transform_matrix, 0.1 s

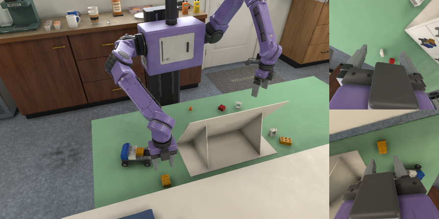R 656 -281 100, -1 0 -100, -11 -99 0, 51. L 450 320 161, 0 0 -100, 39 -92 0, 94. Base. Camera 1169 -444 787, -75 26 -62, 35 94 -3
right matrix: 0.994 -0.105 -0.014 0.656 -0.105 -0.994 0.000 -0.281 -0.014 0.002 -1.000 0.100; gripper: 0.051
left matrix: 0.921 0.390 0.004 0.450 0.390 -0.921 0.003 0.320 0.005 -0.002 -1.000 0.161; gripper: 0.094
base: 0.000 0.000 0.000

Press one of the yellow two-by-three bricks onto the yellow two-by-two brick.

right matrix: 0.990 -0.141 -0.005 0.661 -0.141 -0.990 0.000 -0.279 -0.005 0.000 -1.000 0.065
left matrix: 0.921 0.390 0.003 0.449 0.390 -0.921 0.003 0.320 0.004 -0.002 -1.000 0.162
